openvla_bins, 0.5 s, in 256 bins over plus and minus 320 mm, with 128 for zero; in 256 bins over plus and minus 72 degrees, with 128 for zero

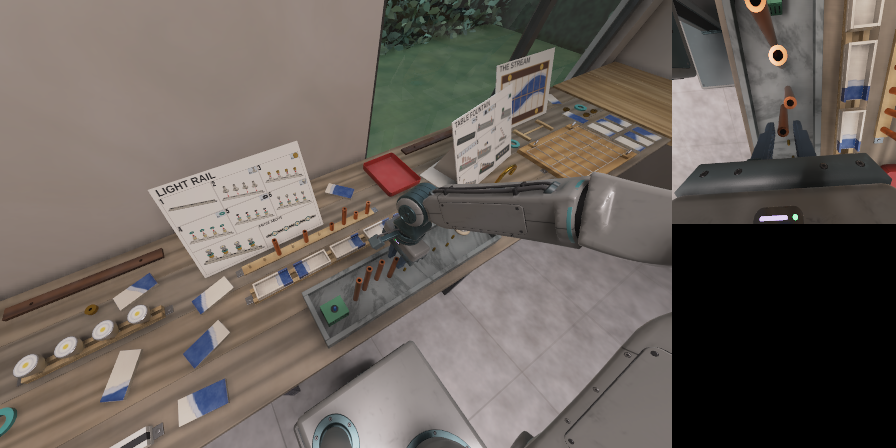R 164 95 650, 0 59 81, -49 -70 51, 26. Base. Head 60 54. Camera 717, 0 -58 -81

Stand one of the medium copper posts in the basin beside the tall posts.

100 117 125 128 128 128 59 128 128 128 128 128
